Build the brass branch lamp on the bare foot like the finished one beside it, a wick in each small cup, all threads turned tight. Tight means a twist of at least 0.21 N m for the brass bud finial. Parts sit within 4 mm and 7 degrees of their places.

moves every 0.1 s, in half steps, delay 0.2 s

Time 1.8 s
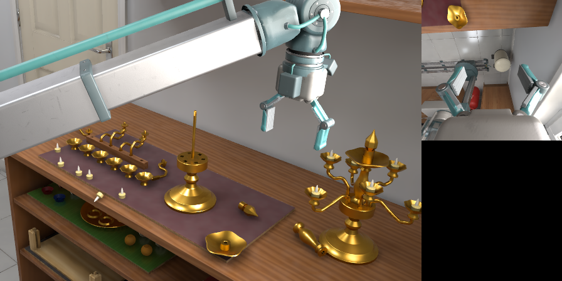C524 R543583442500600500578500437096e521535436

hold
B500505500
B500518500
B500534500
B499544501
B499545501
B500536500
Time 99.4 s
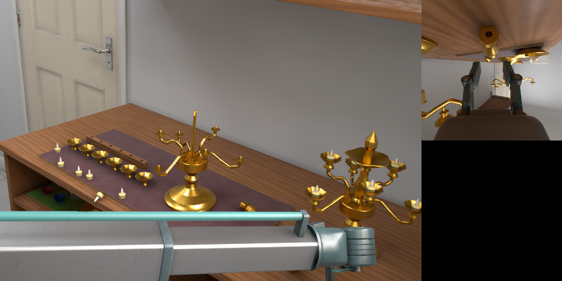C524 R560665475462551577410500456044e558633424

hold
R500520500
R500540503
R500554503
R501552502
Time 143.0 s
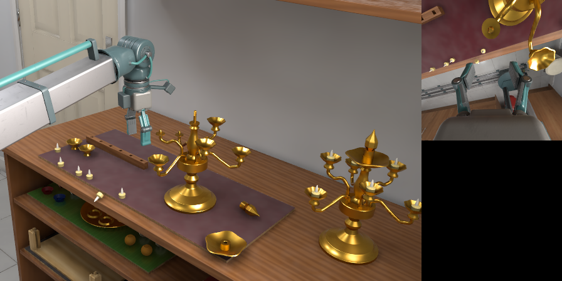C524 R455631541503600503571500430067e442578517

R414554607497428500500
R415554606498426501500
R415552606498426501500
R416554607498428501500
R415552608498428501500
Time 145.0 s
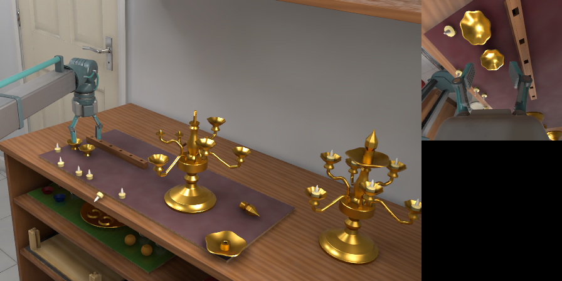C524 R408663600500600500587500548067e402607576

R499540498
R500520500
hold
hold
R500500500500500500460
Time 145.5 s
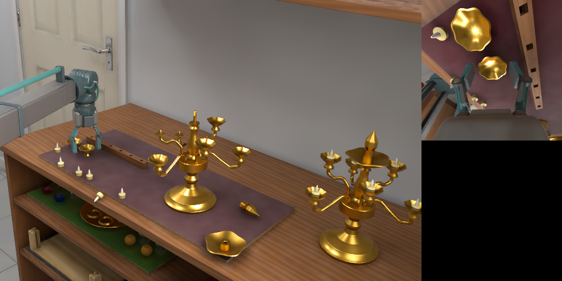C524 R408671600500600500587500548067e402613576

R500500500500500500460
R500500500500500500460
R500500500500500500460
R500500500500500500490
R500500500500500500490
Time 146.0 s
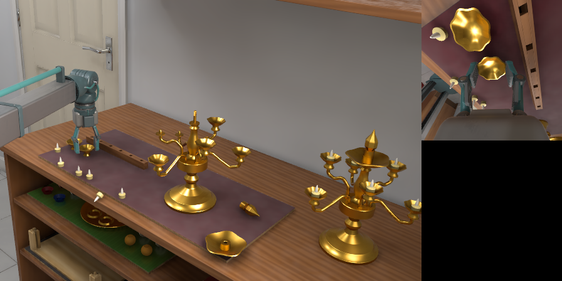C524 R408671600500600500587500548051e402613576

R500500500500500500490
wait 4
R504472495
R514442488500502500500
R535410470502504499500
R558400450502508499500
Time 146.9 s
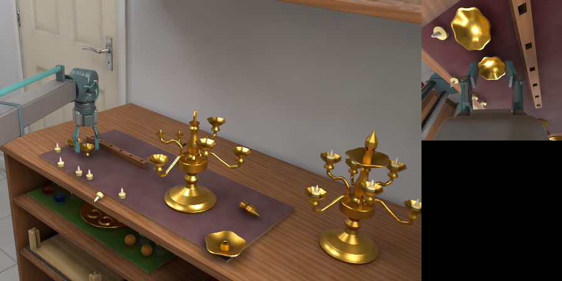C524 R409667599500600500588500548051e403610575

R578400433499512498500
R588408424499512498500
R593414420499512498500
R595420419499512498500
R596422418499514498500
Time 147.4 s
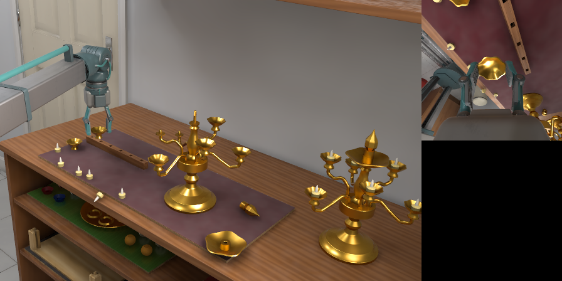C524 R425645585501600500591499541051e417591561

R598424417500514497500
R598426417500514497500
R600426416499512496500
R600426416498512497500
R600426416499512498500
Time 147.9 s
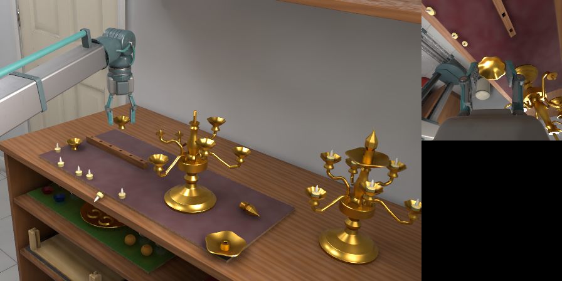C524 R447628566502600500595498531051e435575544

R598428417499512498500
R595430419499512498500
R583444430499508498500
R564460445
R538480466500502500500
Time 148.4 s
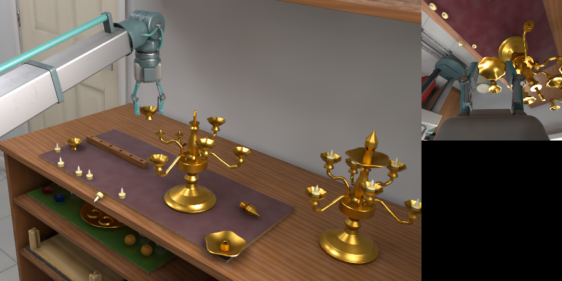C524 R469612548504600499597497523051e454561528

R517492486
hold
hold
hold
R499524498502500499500
R500546497504500499500
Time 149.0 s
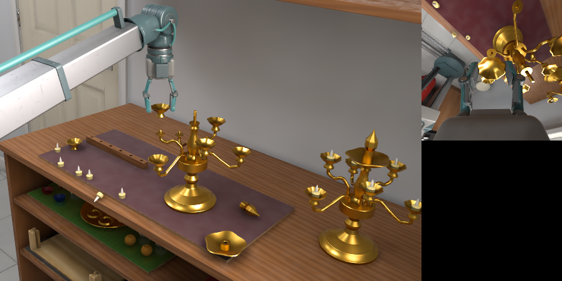C524 R474610544504600499597497522051e458559524

R500556497
R502548499
R500538500
R500532500
R500522500
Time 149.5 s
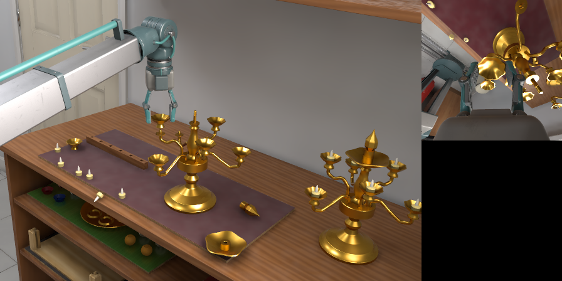C524 R474619543504600501597496522051e458568523

hold
hold
R500502500500500500513
hold
hold
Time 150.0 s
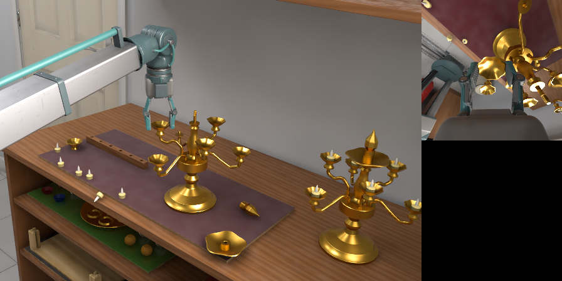C524 R474622543504600501597496522051e458570523

hold
hold
hold
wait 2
R500476500
R497454502
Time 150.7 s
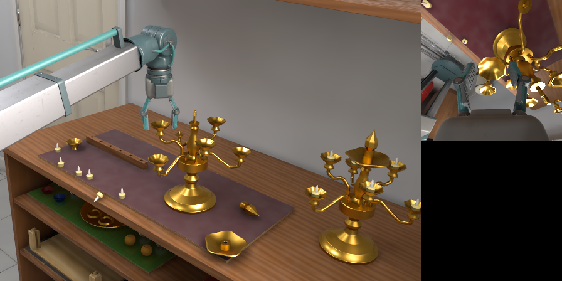C524 R474622543504600501597496522064e458571523

R485444513
R466456528500502500503
R441484551500508500500
R419512569498514501500
R404538582500518503500
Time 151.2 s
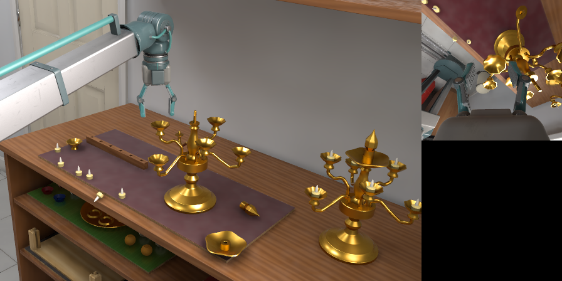C524 R469613548504600501598496520064e453563527

R400554587500520503500
R399562585501520502500
R400566584501520502500
R400568584501520502500
R400570584501520502500
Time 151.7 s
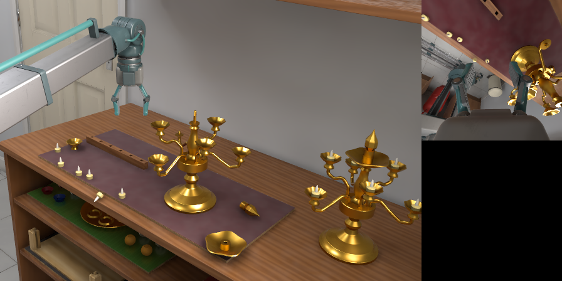C524 R447625567503600501600497506067e434572544

R400568584501520502500
R400568584500520503500
R402568583500520503500
R400568584500520503500
R400568584501520502500
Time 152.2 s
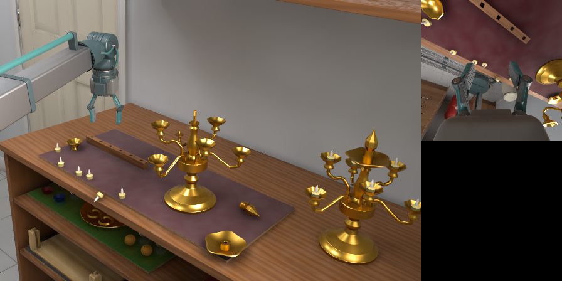C524 R424640586502600500599498490067e415586562

R400566584501520502500
R402566583501518502500
R405564581501516502500
R420558568501512502500
R442548550
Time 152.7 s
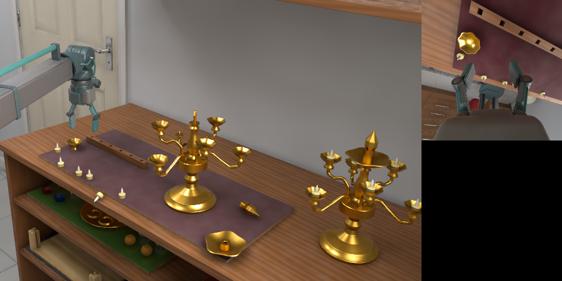C524 R402656605501600500597499475067e396600581

R468530527
hold
hold
hold
R502526496
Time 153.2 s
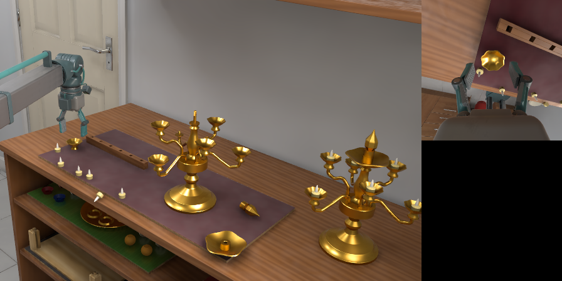C524 R394662611500600500596500472067e390606587

R503550493
R503554493
R500540497
R500520500
hold
hold
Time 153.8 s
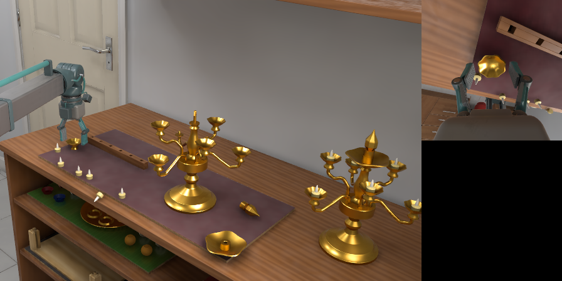C524 R395671610500600500596500472067e390613586

R500500500500500500460
R500500500500500500460
R500500500500500500460
R500500500500500500460
R500500500500500500490
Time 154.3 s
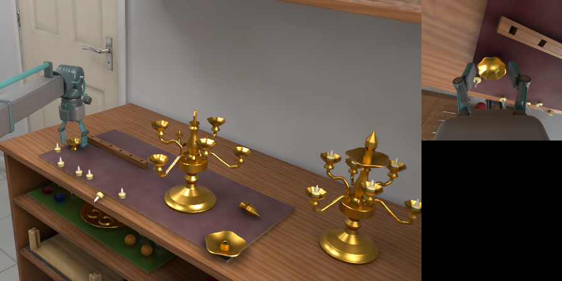C524 R395671611500600500596500472054e390614586

R500500500500500500490
R500500500500500500490
hold
hold
hold
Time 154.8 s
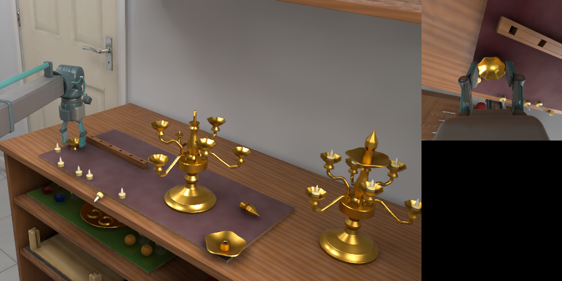C524 R395671611500600500596500472050e390614586

hold
R508474497
R522448490500502500500
R556426475500504500500
R587422461498508501500
R617426450498510501500
R626430446497512500500
R631436443497512500500
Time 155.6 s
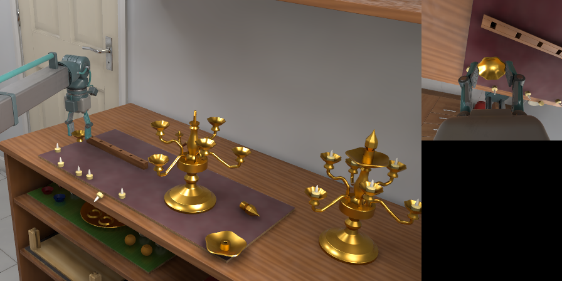C524 R406658606500600500595500469050e403601581

R632438442499514498500
R634440440499514498500
R632440442498514497500
R632438442496512498500
R632440442497512500500
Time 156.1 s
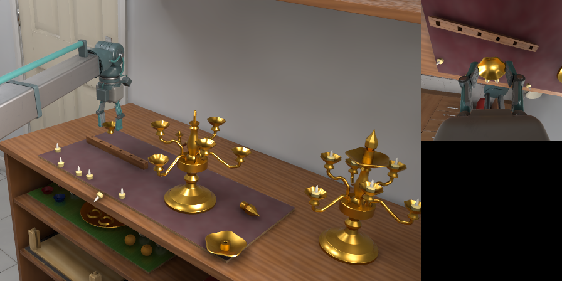C524 R435644593500600499592499460050e429588569

R632438442497512500500
R632438442499514498500
R632438444498512497500
R628440445499512498500
R610450452499508498500
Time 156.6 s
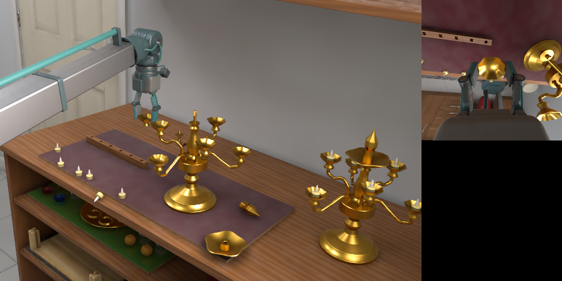C524 R465630580501600497587498451050e456576558

R586464462
R551480479499502498500
R523492491
hold
hold
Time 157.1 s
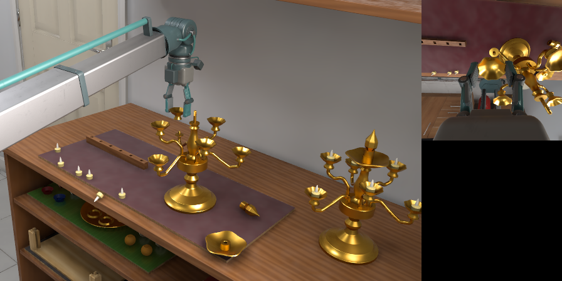C524 R486621571501600496585497447050e471569552

hold
R499524498
R499546498
R499556498
R499548498
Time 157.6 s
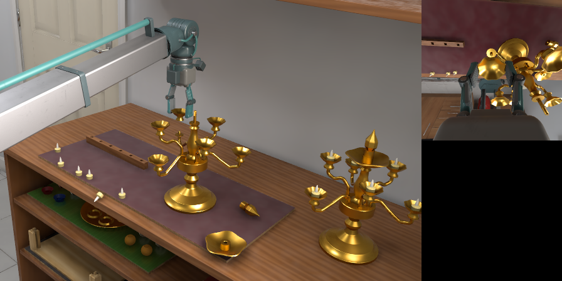C524 R486625571502600496585497447050e471572552

R499540498
R499534498
R500520500
hold
R500502500
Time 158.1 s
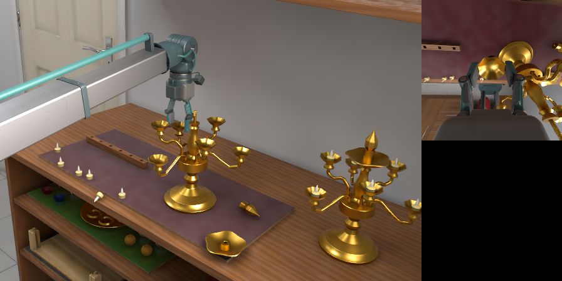C524 R485634570502600496584497447050e471580552

hold
hold
R500502500500500500513
hold
hold
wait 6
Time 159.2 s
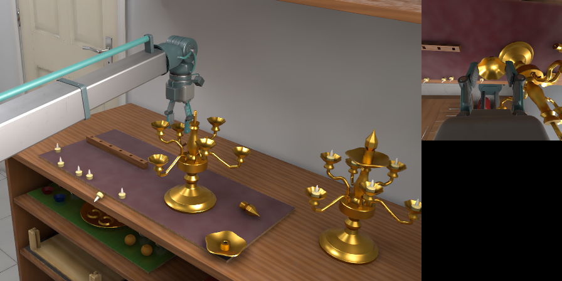C524 R485634570502600496584496447060e471581552

hold
R500474500
R496450498
R477440492
R453454482502500499462
R421490467503502500500
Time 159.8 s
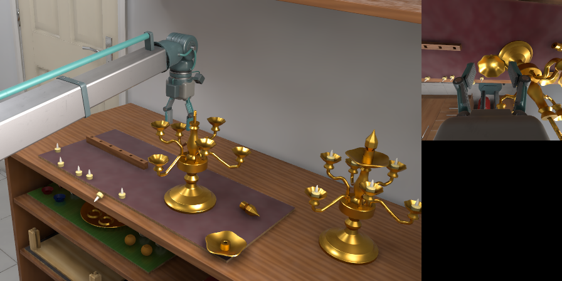C524 R484628570502600496584497447064e470575551

R399526453504504499500
R385556444506504498500
R382574439506504498500
R387584435506504498500
R391590432504504499500
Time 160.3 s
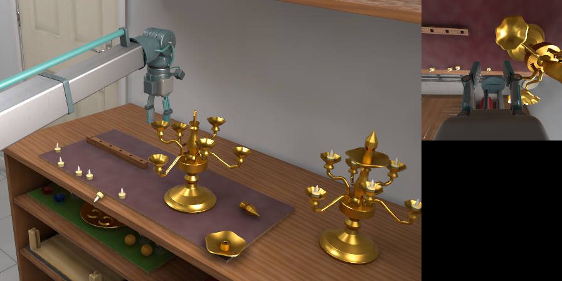C524 R463633560503600500583497445025e449580539

R396592428504504499500
R401594425504504499500
R408594420507504500500
R417592419
R435582431504502499500
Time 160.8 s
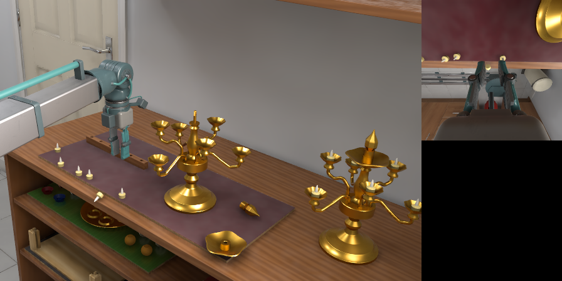C524 R441652545504600503582499442026e426599519

R456568448
R477542470
hold
R498504497
hold
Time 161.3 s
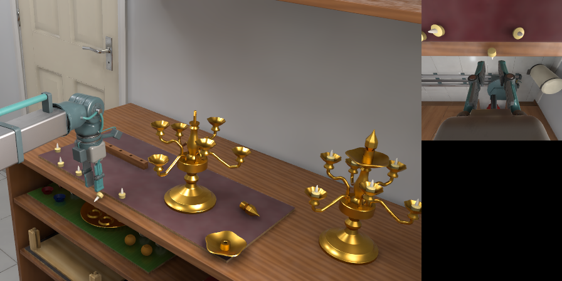C524 R430667533504600506581500441026e416610507

hold
R503526500500498500500
R503550500500496500500
R503554500
R502540499
R502520499
